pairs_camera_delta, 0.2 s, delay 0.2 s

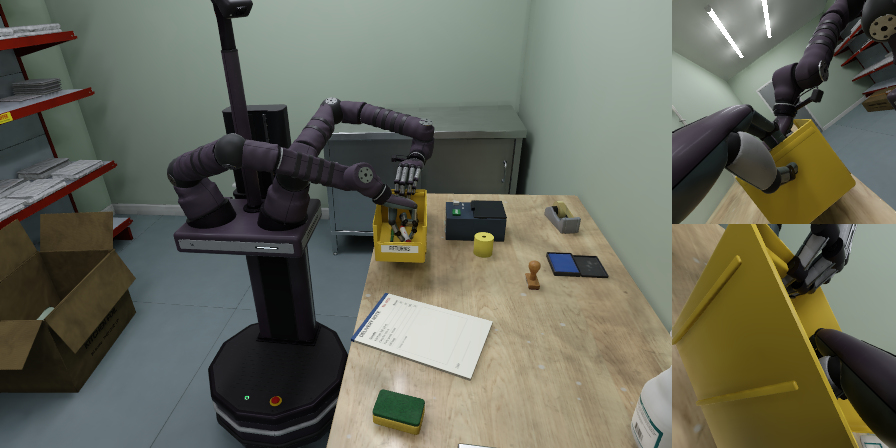R 221 37 1384, 24 94 24, 94 -29 19, 4, tips 14 25 139, 15 53 140, 7 36 67, -9 35 59, -23 34 54. L 210 -88 1452, -21 96 -18, 34 25 91, 2, tips 16 -32 139, 21 -53 140, 5 -46 141, -12 -45 136, -28 -56 120. Camera 774, -7 -89 -46

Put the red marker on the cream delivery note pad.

R: position x=-1 y=-6 z=-3 grip=-4 thumb thumb_x=+1 thumb_y=+9 thumb_z=-2 index index_x=+1 index_y=-8 index_z=-4 middle middle_x=+0 middle_y=+0 middle_z=-1 ring ring_x=-1 ring_y=+1 ring_z=-1 little little_x=+0 little_y=+1 little_z=-1 | L: position x=+0 y=-1 z=-1 rotation rx=-1.4 ry=+0.2 rz=+0.0 grip=-2 thumb thumb_x=-4 thumb_y=-16 thumb_z=-5 index index_x=-1 index_y=+6 index_z=-2 middle middle_x=+0 middle_y=+9 middle_z=-6 ring ring_x=+1 ring_y=+4 ring_z=-2 little little_x=+0 little_y=-1 little_z=+0
